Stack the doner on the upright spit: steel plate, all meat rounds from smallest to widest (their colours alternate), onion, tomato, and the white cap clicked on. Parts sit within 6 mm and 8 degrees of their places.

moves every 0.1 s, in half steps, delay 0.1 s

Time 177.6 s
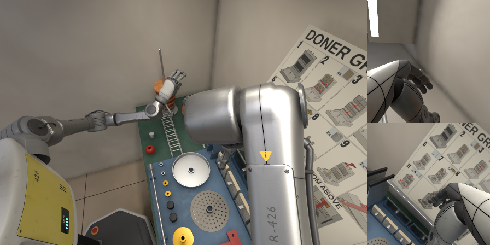C548 R532594309500600500589500546104t509490633i525612635m507613635r489613631e514581218 L494640450551521584470595495049t513482634i525416635m506417635r488415631e375671409

L525518491476510528500
L525520491474508527500
L527520492474508527500
L527518492476510528500e527462526
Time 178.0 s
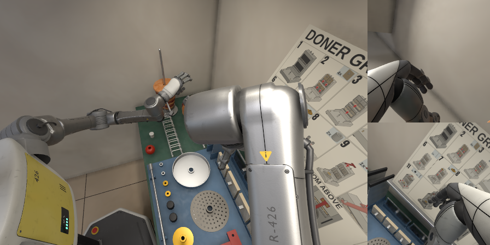C548 R532595309500600500589500546104t509490633i525612635m507613635r489613631e514581218 L500645449549546574450585481049t513482634i525416635m506417635r488415631e379669411

L527518492477510526500e527456529
L524518493477508526500
L526518494474508527500
L529518493474508527500
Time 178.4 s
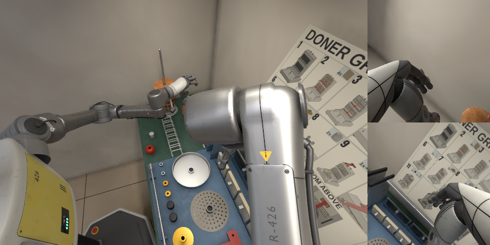C548 R532595309500600500589500546104t509490633i525612635m507613635r489613631e514581218 L506651447542567561433568471049t513482634i525416635m506417635r488415631e384661416

L529518493476508528500
L529518493476508528500
L529518493474508527500
L528520495475508525500
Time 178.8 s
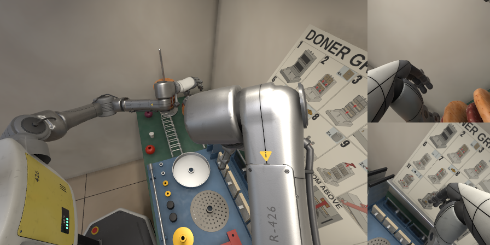C548 R532595309500600500589500546104t509490633i525612635m507613635r489613631e514581218 L512657445529585545419547465049t513482634i525416635m506417635r488415631e392651420

L528520495475508525500
L528520495474508527500
L528518495474510527500
L525516496477510526500
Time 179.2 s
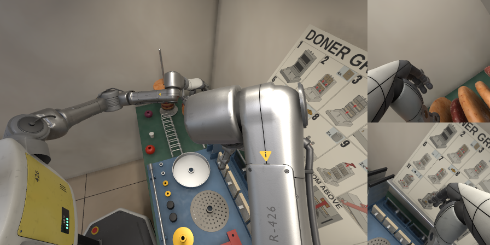C548 R532595309500600500589500546104t509490633i525612635m507613635r489613631e514581218 L518663444513596526410522463049t513482634i525416635m506417635r488415631e403643420

L523516496477508526500
L521514495477508526500
L515508497477508526500
L503498499478506522500
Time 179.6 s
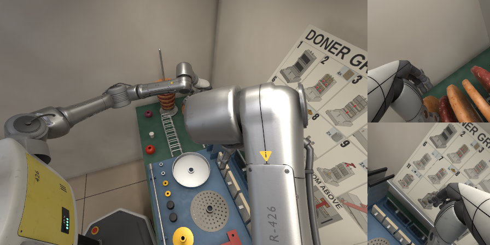C548 R532595309500600500589500546104t509490633i525612635m507613635r489613631e514581218 L523667442494600508405497468049t513482634i525416635m506417635r488415631e417634416

L487486502484504516500
L482482504491504509500
L487488502
hold
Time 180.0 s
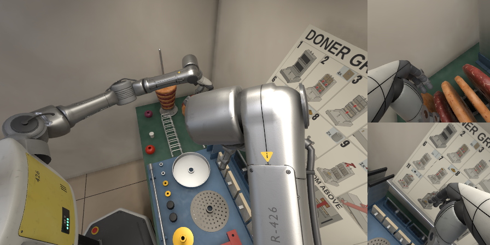C548 R532595309500600500589500546104t509490633i525612635m507613635r489613631e514581218 L522666442481598496406480473049t513482634i525416635m506417635r488415631e424627414

hold
L498498499
hold
hold
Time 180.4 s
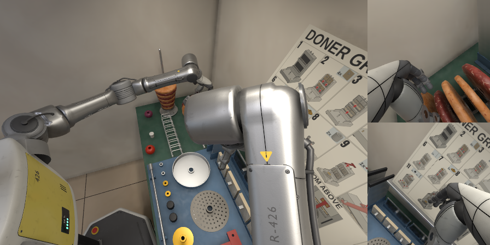C548 R532595309500600500589500546104t509490633i525612635m507613635r489613631e514581218 L522665443481598495406480473049t513482634i525416635m506417635r488415631e424626414

L497498501
hold
hold
hold
L496524498499498502500
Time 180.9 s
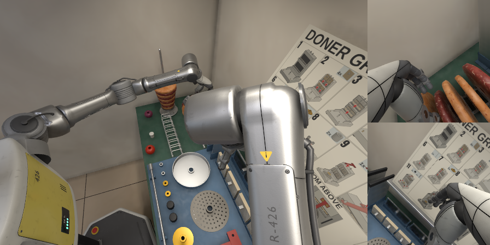C548 R532595309500600500589500546104t509490633i525612635m507613635r489613631e514581218 L521665443481598495406480473049t513482634i525416635m506417635r488415631e424626414

L496548498
L496562498
L496562498
L496548498
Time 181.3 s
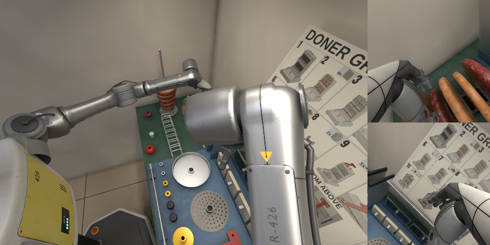C548 R532595309500600500589500546104t509490633i525612635m507613635r489613631e514581218 L521674443480598495406479473049t513482634i525416635m506417635r488415631e424630413

L495528497499500497500
L482512495502500488500e464524516
L465502490506500481500e427538533
L454500488506500476500e411546533
